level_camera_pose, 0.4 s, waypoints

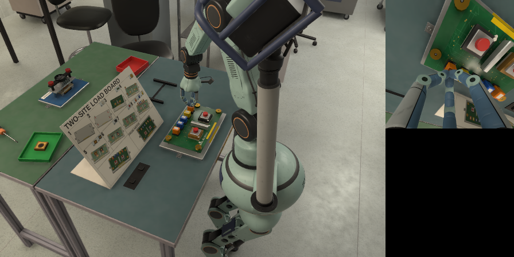R -3 901 1133, 0 100 0, -39 0 -92, 0, tips 0 -8 147, 6 3 148, -6 3 147. Base. Camera 987, 0 68 73, 100 -1 0
R499725533500600500461500408000t500500500i500500500m500500500 B500500500

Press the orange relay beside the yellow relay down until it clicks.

R499728533500600500461500408000t500508496i490495495m509495495
